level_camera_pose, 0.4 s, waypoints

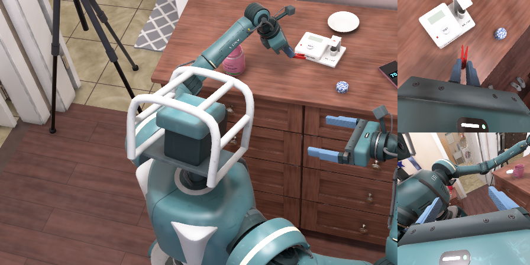R 164 1121 875, -88 18 44, 47 16 87, 110. L 140 1357 1413, 48 87 10, 20 0 -98, 13. Camera 1458, -9 77 63, 99 12 0
R541780469412518544547516587110 L535839603548587510520500402013

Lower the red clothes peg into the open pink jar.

L499825610514599504524500403010
